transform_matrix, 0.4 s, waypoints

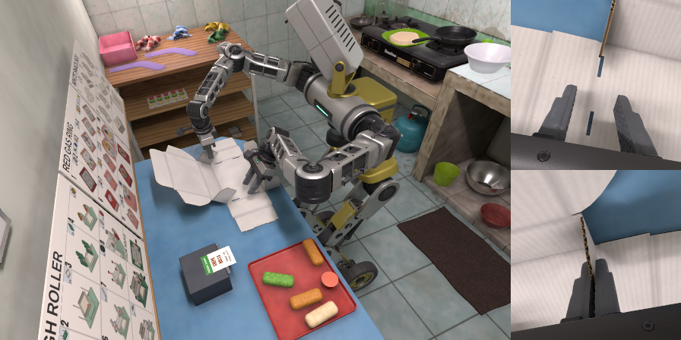R 495 -180 56, -2 0 -100, 1 -100 0, 2. L 415 44 52, 57 0 -82, 0 -100 0, 41. Base. Camera 598 783 832, -20 -70 -68, -93 36 -9
right matrix: 1.000 0.008 -0.024 0.495 0.008 -1.000 -0.001 -0.180 -0.024 0.001 -1.000 0.056; gripper: 0.002
left matrix: 0.824 0.003 0.566 0.415 0.004 -1.000 -0.001 0.044 0.566 0.003 -0.824 0.052; gripper: 0.041
base: 0.000 0.000 0.000

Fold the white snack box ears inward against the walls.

right matrix: 1.000 0.008 -0.017 0.496 0.007 -1.000 -0.001 -0.180 -0.017 0.001 -1.000 0.056; gripper: 0.000
left matrix: 0.839 0.010 0.544 0.341 0.011 -1.000 0.002 0.044 0.544 0.004 -0.839 0.029; gripper: 0.028
